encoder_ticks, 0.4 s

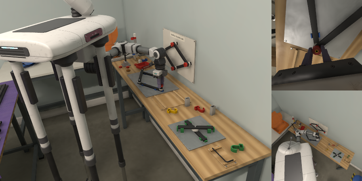R joints -3 89 87 121 89 92 166, 461 -351 49, -1 -1 -100, 97 -24 -1, 28. Torso joints 557. Base. Camera -803 -767 723, 80 38 -47, 39 -92 -9
2011,3062,3039,3428,3060,3097,3933,28,557,0,0,2048

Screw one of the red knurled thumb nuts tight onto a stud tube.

2011,3069,3043,3431,3060,3091,3644,43,557,0,0,2048
